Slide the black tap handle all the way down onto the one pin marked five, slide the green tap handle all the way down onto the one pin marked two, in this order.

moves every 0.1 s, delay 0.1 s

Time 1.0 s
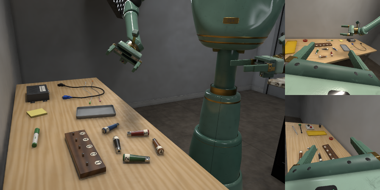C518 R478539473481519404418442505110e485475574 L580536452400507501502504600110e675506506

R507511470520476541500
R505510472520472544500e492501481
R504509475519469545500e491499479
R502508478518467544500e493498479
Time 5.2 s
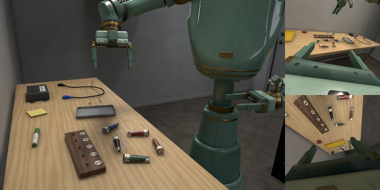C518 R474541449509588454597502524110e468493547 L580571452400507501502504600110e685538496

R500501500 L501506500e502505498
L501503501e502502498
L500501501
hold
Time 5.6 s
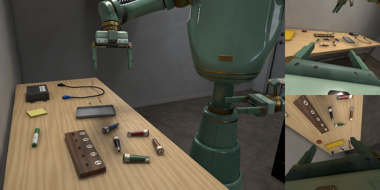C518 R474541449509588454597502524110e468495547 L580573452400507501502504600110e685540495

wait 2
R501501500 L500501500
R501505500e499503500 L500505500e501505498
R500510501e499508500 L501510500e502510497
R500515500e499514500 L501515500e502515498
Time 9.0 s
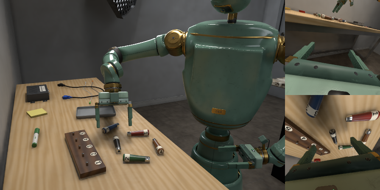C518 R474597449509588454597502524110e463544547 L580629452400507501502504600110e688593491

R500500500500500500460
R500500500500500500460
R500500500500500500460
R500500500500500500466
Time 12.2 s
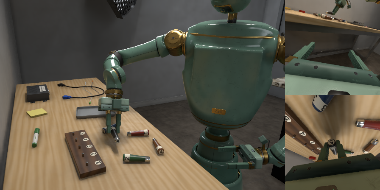C518 R471600446499588452588523542024e464548544 L580629452400507501502504600110e688593491

R487490502499487515500
R487491501499488515500
R488491502500488515500
R488491502500488515500
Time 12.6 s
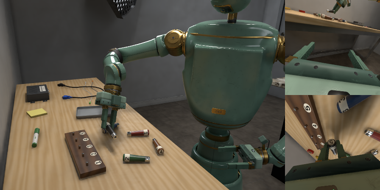C518 R467597446491586450574539555024e463546546 L580629452400507501502504600110e688593491

R487492502501488515500
R488493502501488515500
R488492502501488515500
R488493502502488516500
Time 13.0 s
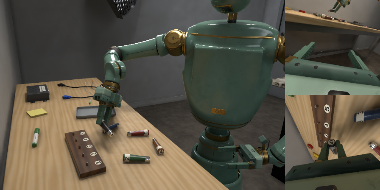C518 R460593447480583448549555568024e463543548 L580629452400507501502504600110e688593491

R487493502502488516500
R487493502502488515500
R488494502503489515500
R488494502503489516500
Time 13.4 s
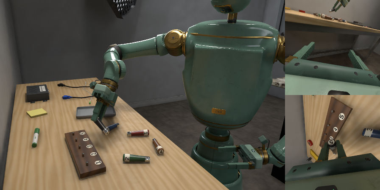C518 R455591448470579446523561576024e463541549 L580629452400507501502504600110e688593491

R488494502504489516500
R488495502504489515500
R488495502504490516500
R488495502505490516500
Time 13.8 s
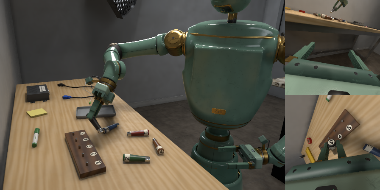C518 R450589448463575445499559581024e463539550 L580629452400507501502504600110e688593491

R488495502505490516500
R488496502505490516500
R488497502506490516500
R488497502506491516500
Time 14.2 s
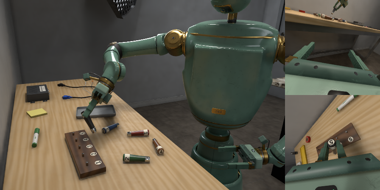C518 R445587449454568444473550582024e463538551 L580629452400507501502504600110e688593491

R488496502506491516500
R488497502507491516500
R488497503507492516500
R488498503507492516500
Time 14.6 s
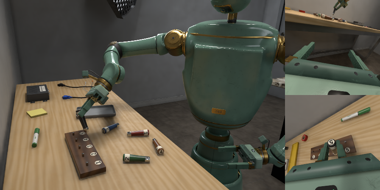C518 R440586449446562443452533581024e463538552 L580629452400507501502504600110e688593491

R488498502507492516500
R488498502508493516500
R489499502507494514500
R491499502506495512500
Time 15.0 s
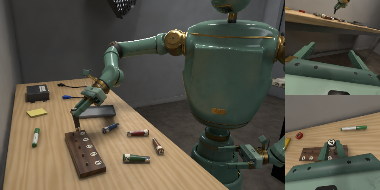C518 R434586450438554443437511577024e463538552 L580629452400507501502504600110e688593491

R494499501504496509500
R497499501503498505500
R498499501502499502500
hold
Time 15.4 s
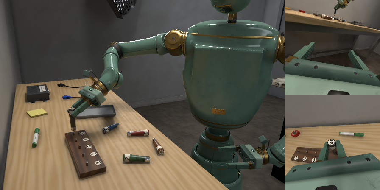C518 R432586451435550443433499574024e463538552 L580629452400507501502504600110e688593491

R500500500
hold
hold
R500501500499500500500
R500502500
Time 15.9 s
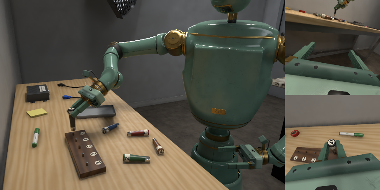C518 R432586451436550442433499574024e463538552 L580629452400507501502504600110e688593491

R500503501
R500503501499500500500
R500504500
R500504500
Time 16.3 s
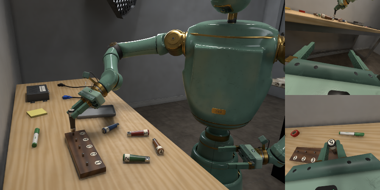C518 R432588451436550442433500574024e463539552 L580629452400507501502504600110e688593491

R500504500
R500503500
R501505500
R500507500
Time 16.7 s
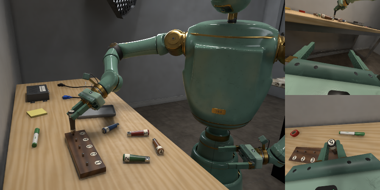C518 R432588451435549441433500574024e463540552 L580629452400507501502504600110e687593491

R500509501
R500511501
R500513501
R500512501
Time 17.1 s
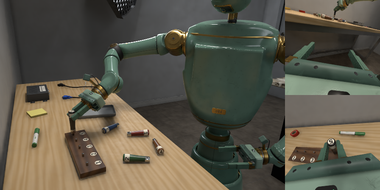C518 R432589450435548441433500574025e463540552 L580629452400507501502504600110e687593491

hold
hold
hold
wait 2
R500504500
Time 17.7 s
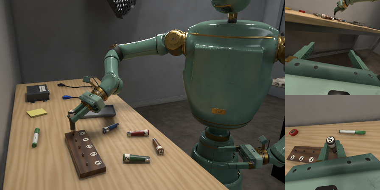C518 R432591451435549441433500574023e463541552 L580629452400507501502504600110e687593491

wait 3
R500501501
R500499501
hold
hold
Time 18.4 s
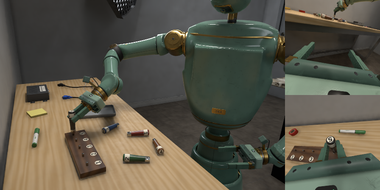C518 R432591451436550442433500574023e463541552 L580629452400507501502504600110e688593491

hold
hold
hold
R500499500500500500492
hold
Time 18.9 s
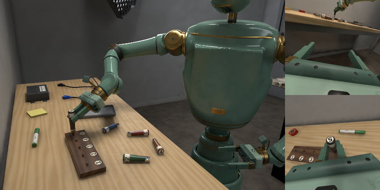C518 R431591451436550442433500574023e463541552 L580629452400507501502504600110e688593491

R500500499
hold
hold
hold
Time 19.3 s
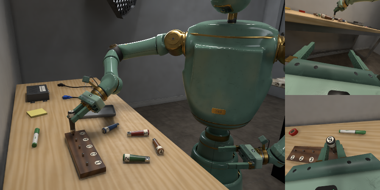C518 R431591450436550442433500574023e463541551 L580629452400507501502504600110e688593491

R500500501
R500501501
R500502500
R501503500
R501504500
R500505500
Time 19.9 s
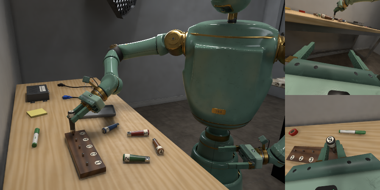C518 R431591450435549442433500574023e463541551 L580629452400507501502504600110e687593491

R500506500
hold
hold
R500505501
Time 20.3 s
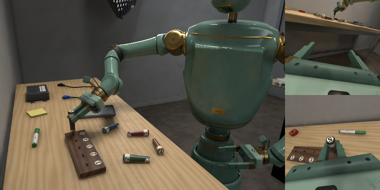C518 R431591450435548441433500574023e463542551 L580629452400507501502504600110e687593491

R500504501
R501503502
R501502502
hold
R500502501
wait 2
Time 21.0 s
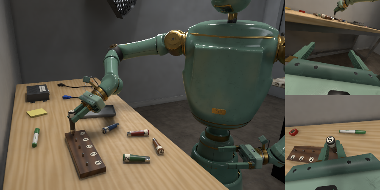C518 R432591451435549441433500574023e463541552 L580629452400507501502504600110e688593491

R500503501
hold
R500504501
R500505501
R500506501
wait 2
R500503501
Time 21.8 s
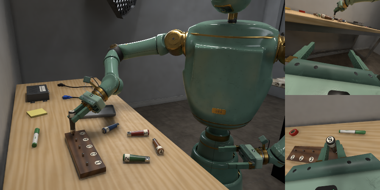C518 R432591451435548441433500574023e463541552 L580629452400507501502504600110e687593491

R500500501
R500498500
R500497500
hold
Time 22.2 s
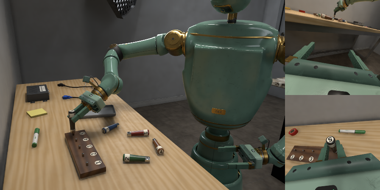C518 R432591451436550442433500574023e463541552 L580629452400507501502504600110e687593491

hold
hold
R500500501501500499500
R500501501501500498500
hold
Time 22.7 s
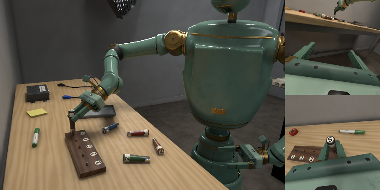C518 R432591451436550442433500574023e463540552 L580629452400507501502504600110e688593491

R500500500500500499500
R500500500
hold
hold
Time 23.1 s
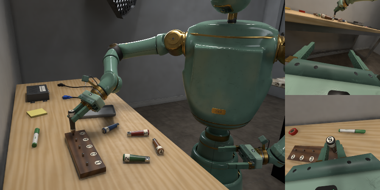C518 R432591451437552442433501574023e463540552 L580629452400507501502504600110e688593491

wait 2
R500500501
hold
R500501501
hold
R501501500
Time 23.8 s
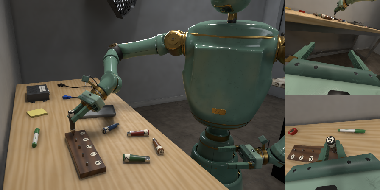C518 R431592451437552442433501574023e463540552 L580629452400507501502504600110e688593491

R501501500
R500502500
R500502500
R500502500
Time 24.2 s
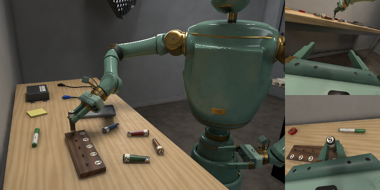C518 R432592451437552442433501574023e463541552 L580629452400507501502504600110e688593491

hold
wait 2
R501500501
R501503501
R500505500
